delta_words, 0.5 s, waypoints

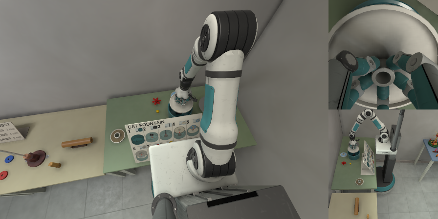R 123 774 519, 0 100 0, -97 0 24, 24, tips 0 -21 147, 20 -7 147, 12 16 147, -11 15 146, -19 -6 147. Base. Head -10 60. Camera 957, 0 87 50, 100 0 0

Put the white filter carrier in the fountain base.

R down 60 cw 1 close 14t500514493i480507488m490483489r510486490l520504488 B500500500
